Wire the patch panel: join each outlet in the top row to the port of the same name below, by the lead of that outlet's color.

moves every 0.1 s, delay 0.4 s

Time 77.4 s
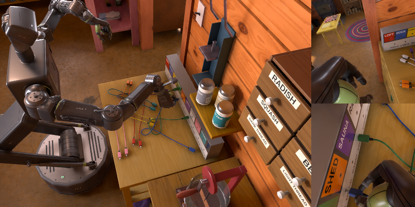C551 R530767472543568559519557420003t515534624i516557625m507545562r490543556l478542551e456716406 L432718546519593468414500449012t515473625i515435625m506456574r490460566l479461559e354705600

R502499501
hold
hold
hold
R502498502500501500500t506531486i506471486l501500499
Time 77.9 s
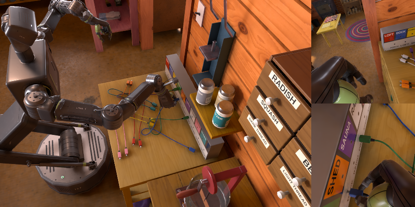C551 R531767472543568559518557420003t514534624i516557625m507545562r490543556l478542551e457716407 L432718546519593468414500449012t515473625i515435625m506456574r490460566l479461559e354705600

R504498504500502501500t506532485i506470485
R505498504i506469484
R506497504i507468483
R506497505
R505498505
R504498504
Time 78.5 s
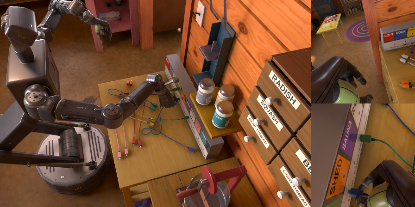C551 R531767472543569558517557420002t514535624i516558625m507545562r490543556l478542551e457715409 L432718546519593468414500449012t515473625i515435625m506456574r490460566l479461559e354705600

R504498504
hold
hold
R501498501t504516494i503483493
R499499499t501500500i500499500
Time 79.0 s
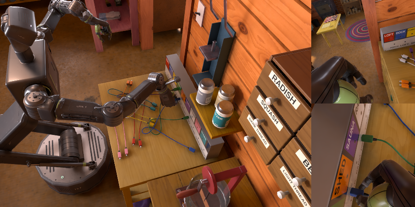C551 R532767473543569557516557419002t513535623i516558626m507545562r490543556l478542550e457715411 L432718545519593468414500449012t515473625i515435625m506456574r490460566l479461559e354705600

Rt500498500i500502500
Rt500496500i500504500
R498498499t500494500i499506499m500500502r500499502l500499501
R497497498t501494500i499506499m500497504r500497503l500499503
R498497497t501497501i499503500m500499505r500498506l501498506
Rt501499501m500498505r500499504l500500504
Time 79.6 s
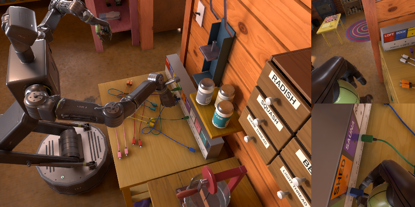C551 R532767473544569558516557420004t513534624i515560626m507545562r490543556l478542550e457715410 L432718546519593468414500449012t515473625i515435625m506456574r490460566l479461559e354705600

Ri500499500m500500507l500499502
Rt501500500r500500502l500500502
hold
Rm500501502r500500502
Rr500500502l500500502
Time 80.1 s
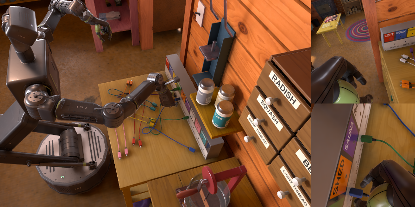C551 R532766473544569558517557420013t514527624i515567626m507543568r490540561l479540556e457715409 L432718546519593468414500449012t515473625i515435625m506456574r490460566l479461559e354705600

R500499498r500500502
Rr500500502
hold
hold
R497496497
R494492494
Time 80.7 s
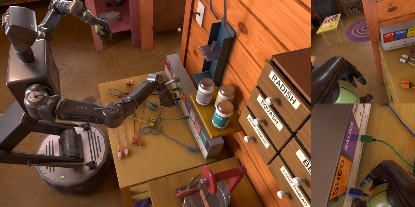C551 R532766472544569558517557420013t515528624i515566625m507544574r490540565l478540559e457715409 L432718546519593468414500449012t515473625i515435625m506456574r490460566l479461559e354705600

R491487490
R487484487
R483480484499498500500
R479477482498494500500
R477477484495489500500
